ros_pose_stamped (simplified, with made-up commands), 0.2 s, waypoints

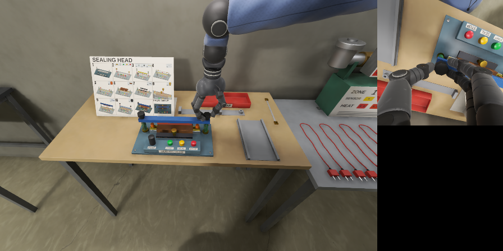R 673 -131 125, 0 1 -100, -16 99 1, 27, tips 0 -24 176, 15 26 177, -15 26 178. Base. Head -4 43. Camera 139 -11 574, 72 -5 -69, -7 -100 0
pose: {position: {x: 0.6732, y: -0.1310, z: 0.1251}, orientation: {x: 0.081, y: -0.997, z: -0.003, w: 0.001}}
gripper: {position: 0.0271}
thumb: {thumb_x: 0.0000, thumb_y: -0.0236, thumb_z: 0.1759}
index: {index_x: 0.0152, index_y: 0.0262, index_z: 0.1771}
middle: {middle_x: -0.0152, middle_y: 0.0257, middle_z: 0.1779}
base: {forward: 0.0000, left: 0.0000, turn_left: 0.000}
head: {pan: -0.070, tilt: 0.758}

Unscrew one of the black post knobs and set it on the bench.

pose: {position: {x: 0.6712, y: -0.1297, z: 0.1260}, orientation: {x: -0.132, y: -0.991, z: -0.003, w: 0.001}}
gripper: {position: 0.0121}
thumb: {thumb_x: 0.0000, thumb_y: -0.0181, thumb_z: 0.1743}
index: {index_x: 0.0152, index_y: 0.0264, index_z: 0.1772}
middle: {middle_x: -0.0152, middle_y: 0.0254, middle_z: 0.1779}
base: {forward: 0.0000, left: 0.0001, turn_left: 0.000}
